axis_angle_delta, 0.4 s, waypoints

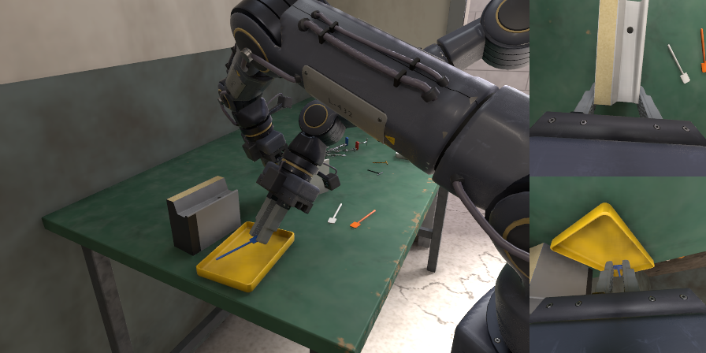R 461 332 47, -11 60 -79, -98 -19 -2, 14. L 649 217 63, 6 -37 -93, -98 -18 0, 56. Camera -84 507 405, 87 -30 -40, -35 -94 -5

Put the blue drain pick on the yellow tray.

right position: 0.4 0.5 -0.2; rotation: 0.51 0.59 -0.63 2.5; gripper: 0.0
left position: 0.0 0.0 0.0; rotation: -0.97 -0.01 -0.25 0.1; gripper: 4.6
